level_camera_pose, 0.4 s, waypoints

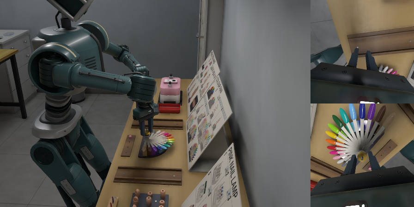R -47 701 1258, 1 100 0, -72 1 -69, 35. L -77 708 1483, 1 100 1, 90 0 -43, 23. Base. Camera 781, 0 41 91, 100 1 0
R488675564501600500428501431035 L481677621501600501590500457023 B500500500

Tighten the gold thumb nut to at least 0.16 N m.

R488675564501600500516500401035
